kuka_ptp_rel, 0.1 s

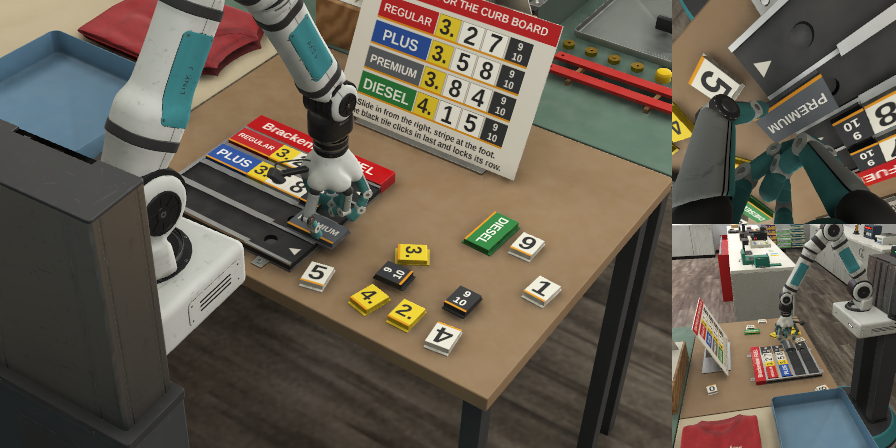R joints 10 24 128 0 28 -6, 460 -69 51, 1 0 -100, 100 -5 1, 61, tips 0 -43 147, -20 7 93, 22 29 146, -22 29 146, 13 4 121. Torso joints 665. Base. Camera -823 -895 1280, 65 42 -63, 54 -84 0

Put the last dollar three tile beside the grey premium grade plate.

PTP_REL {A1 0.69, A2 -0.11, A3 -0.30, A4 -0.09, A5 0.47, A6 5.22}
GRIP(61.5)
